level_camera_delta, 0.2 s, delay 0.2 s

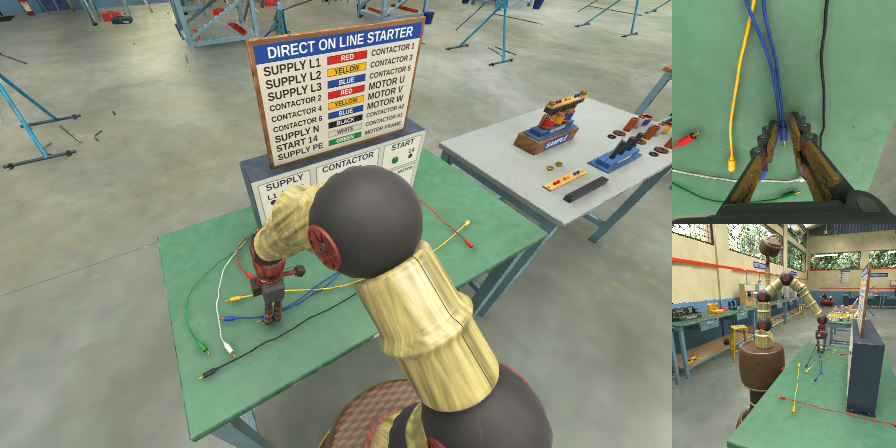R -187 780 389, -13 99 -8, 44 -2 -90, 21. Base. Head -25 46. Camera 803, 0 72 69, 100 0 0

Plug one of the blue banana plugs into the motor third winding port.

R499503502501500501486 B500500500
